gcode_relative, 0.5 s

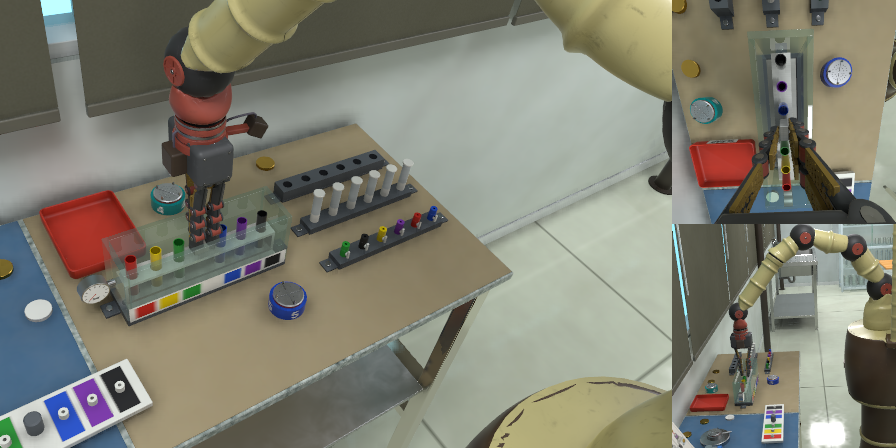R 631 242 105, -1 -1 -100, -99 -16 1, 16. Camera 0 447 782, 59 -41 -69, -43 -89 16

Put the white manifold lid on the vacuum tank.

G91 G1 X0.4 Y1.2 Z24.8 A0.0 B0.0 C0.0 S21.5
